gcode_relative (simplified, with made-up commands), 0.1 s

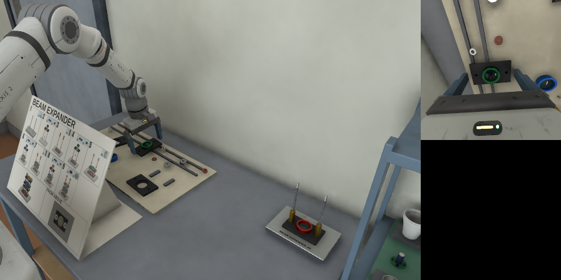R 686 267 37, 13 1 -99, -99 9 -13, 105. Base. Camera 93 -557 629, 65 57 -51, 66 -75 0

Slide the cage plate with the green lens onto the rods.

G91 G1 X0.0 Y0.3 Z0.0 A-1.6 B0.1 C-0.3 S105.3
